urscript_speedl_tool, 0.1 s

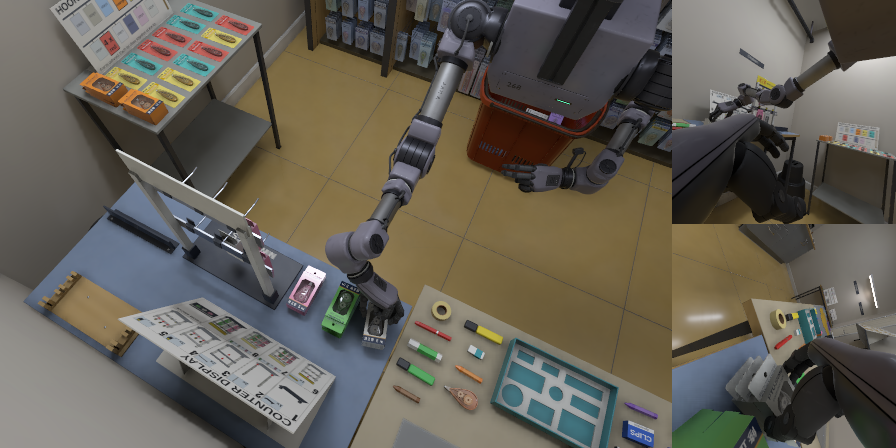R 101 1021 292, -10 86 -50, 98 0 -20, 50, tips 15 14 124, 23 79 125, 5 79 125, -11 40 59, -27 38 54. L 540 1020 753, -70 47 54, 71 50 49, 63, tips 15 -8 124, 24 -86 126, 5 -86 125, -11 -40 66, -27 -38 59. Base. Camera 1072, -1 88 48, 100 1 0

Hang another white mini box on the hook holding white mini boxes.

speedl(in_tool([-0.036, 0.000, -0.060, 0.00, 0.00, 0.00]), a=5) # right
rq_move(160) # right
set_thumb([0.000, 0.000, 0.000]) # right
set_index([0.000, 0.000, 0.000]) # right
set_middle([0.000, 0.000, 0.000]) # right
set_ring([0.000, 0.000, 0.000]) # right
set_little([0.000, 0.000, 0.000]) # right
speedl(in_tool([0.000, 0.000, 0.000, 0.00, 0.00, 0.00]), a=5) # left
rq_move(88) # left
set_thumb([0.000, 0.000, 0.000]) # left
set_index([0.000, 0.000, 0.000]) # left
set_middle([0.000, 0.000, 0.000]) # left
set_ring([0.000, 0.000, 0.000]) # left
set_little([0.000, 0.000, 0.000]) # left
set_base([0.000, 0.000, 0.00])
